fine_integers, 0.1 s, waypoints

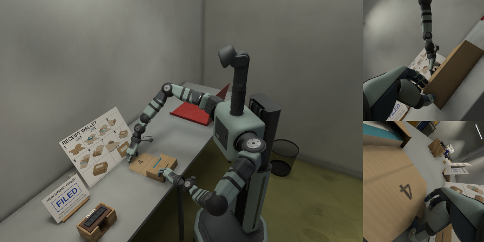R 575 -285 3, 8 -7 -99, 71 71 1, 36, tips 13 6 95, 12 72 96, 5 36 63, -8 34 56. L 438 -46 47, 38 -59 -71, -38 60 -70, 27, tips 13 -20 104, 18 -59 105, 3 -61 106, -10 -54 102. Base. Camera 619 921 1061, -24 -80 -56, -95 31 -3
57475,-28467,277,11636,28094,-496,3615,1258,555,9457,1244,7247,9553,546,3614,6267,-842,3387,5563,43839,-4645,4749,-7654,26124,-10664,2703,1261,-1998,10420,1795,-5867,10521,289,-6055,10565,-1007,-5442,10224,0,0,0

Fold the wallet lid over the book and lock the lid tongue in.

57429,-28482,-12,11622,28045,-612,2890,1358,1155,9057,1344,6647,9153,548,3615,6278,-840,3387,5573,43850,-4615,4633,-7653,26149,-10645,2562,1269,-2001,10425,1848,-5820,10515,302,-5917,10544,-1010,-5497,10224,-50,-40,-3
